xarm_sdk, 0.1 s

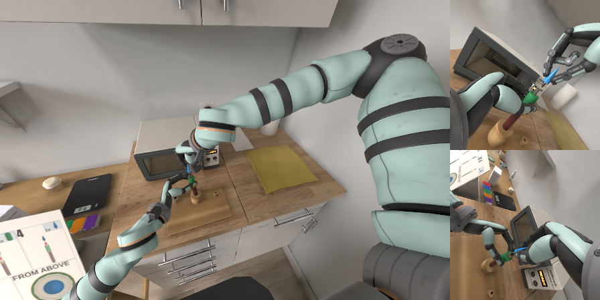R 433 -23 338, 3 0 -100, 77 64 2, 0, tips 13 32 104, 14 48 105, 5 38 53. L 436 -23 272, 26 -96 -7, -97 -26 0, 12, tips 12 -25 106, 18 -49 103, 4 -51 102. Base. Camera 114 -26 674, 71 -24 -66, -30 -95 2
right.set_servo_cartesian([432.6, -22.6, 338.1, 179.0, 1.2, 129.7])
right.set_gripper_position(0)
right.move_thumb(13.3, 31.6, 104.2)
right.move_index(14.1, 47.9, 104.8)
right.move_middle(5.3, 38.1, 52.6)
left.set_servo_cartesian([435.7, -23.2, 271.9, -177.4, -86.0, -77.5])
left.set_gripper_position(126)
left.move_thumb(12.5, -25.5, 105.7)
left.move_index(18.3, -49.4, 102.8)
left.move_middle(3.9, -50.6, 102.3)
base.move(0.0, 0.0, 0.0)

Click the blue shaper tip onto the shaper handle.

right.set_servo_cartesian([432.9, -22.4, 336.7, 179.2, 1.4, 129.8])
right.move_thumb(13.9, 41.8, 100.5)
right.move_index(15.4, 38.1, 101.1)
right.move_middle(5.2, 37.6, 53.2)
left.set_servo_cartesian([435.6, -22.9, 271.7, -177.8, -86.0, -77.2])
left.set_gripper_position(0)
left.move_thumb(12.9, -45.9, 99.5)
left.move_index(17.3, -39.4, 98.6)
left.move_middle(4.1, -40.8, 97.3)
